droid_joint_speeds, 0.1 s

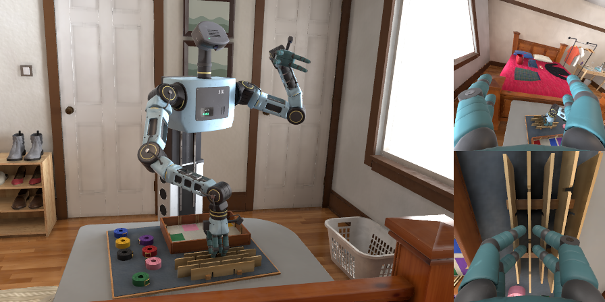R joints 28 33 -38 71 43 -80 43, 491 -298 56, 0 0 -100, 90 -43 0, 9, tips 19 -12 131, 19 13 131, -19 13 131, -19 -13 131. L joints 58 41 4 140 -108 89 -49, 407 157 711, 80 -59 -13, -56 -80 21, 112, tips 19 66 131, 19 -66 131, -19 -66 131, -19 66 131. Torso joints 762. Base. Camera 1416 -1171 739, -69 68 -24, 69 72 4

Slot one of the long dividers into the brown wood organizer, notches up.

[0.00, 0.00, 0.00, 0.00, 0.00, 0.00, 0.00, 0.92, 0.000, 0.000, 0.000, 0.000, 0.000, 0.000, 0.000, 0.000, 0.000, 0.000, 0.000, 0.000, 0.00, 0.00, 0.00, 0.00, 0.00, 0.00, 0.00, 0.00, 0.000, 0.000, 0.000, 0.000, 0.000, 0.000, 0.000, 0.000, 0.000, 0.000, 0.000, 0.000, 0.000, 0.000, 0.000, 0.00]
